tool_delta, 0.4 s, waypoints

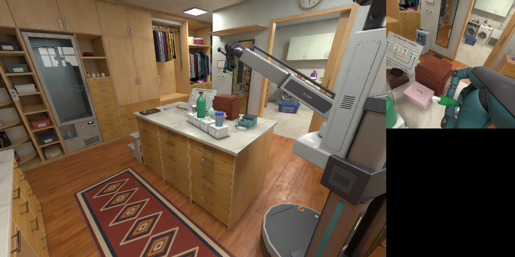R 251 86 1319, -31 92 25, 62 0 78, 0, tips 17 37 104, 27 58 103, 7 33 70, -8 29 63, -17 31 56. Base. Camera 1475, -1 39 92, 100 3 0

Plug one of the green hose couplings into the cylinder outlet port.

R500500500500500500501t505511492i495490494m500500500r500500499l501500500 B488512487
